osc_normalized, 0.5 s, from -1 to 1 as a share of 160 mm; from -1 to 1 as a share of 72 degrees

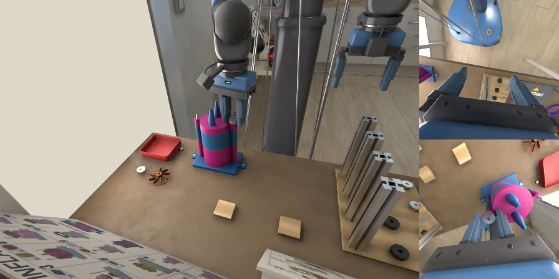R 368 -114 164, 0 0 -100, -22 -97 0, 32. L 212 171 215, 0 0 -100, 0 100 0, 94. Base. Camera 830 22 462, -73 -33 -60, -36 93 -8

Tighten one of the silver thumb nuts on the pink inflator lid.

[0.000, 0.000, -0.003, 0.000, 0.000, 0.000, 0.72, 0.000, 0.000, 0.000, 0.000, 0.000, 0.000, -1.00, 0.000, 0.000, 0.000]
